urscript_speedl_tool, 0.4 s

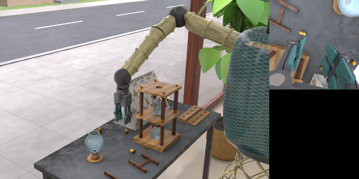R -54 718 1429, 0 100 0, -82 0 57, 46. Base. Camera 919, 0 36 93, 100 -1 0

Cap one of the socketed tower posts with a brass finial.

speedl(in_tool([-0.010, -0.027, 0.032, -0.01, 0.00, -1.51]), a=5)
rq_move(151)
set_base([0.000, 0.000, 0.000])
